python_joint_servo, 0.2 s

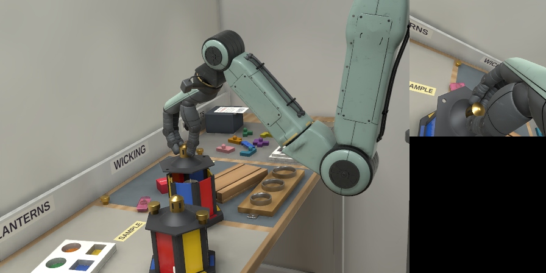R joints -29 2 136 -12 -102 14, 469 189 184, 1 1 -100, 99 15 1, 18, tips 20 37 148, 31 74 149, 8 76 150, -14 51 68. Torso joints 694. Base. Camera -517 787 562, 80 -53 -29, -57 -82 -8
arm.servo_j([-0.509, 0.035, 2.377, -0.216, -1.784, 0.250])
arm.gripper.move(0.018)
arm.move_thumb(0.020, 0.037, 0.148)
arm.move_index(0.031, 0.074, 0.149)
arm.move_middle(0.008, 0.076, 0.150)
arm.move_ring(-0.014, 0.051, 0.068)
torso.move(0.694)
base.move(0.000, 0.000, 0.000)

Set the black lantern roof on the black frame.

arm.servo_j([-0.499, 0.018, 2.378, -0.204, -1.772, 0.241])
arm.gripper.move(0.004)
arm.move_thumb(0.022, 0.061, 0.140)
arm.move_index(0.029, 0.064, 0.145)
arm.move_middle(0.008, 0.062, 0.144)
arm.move_ring(-0.014, 0.052, 0.068)
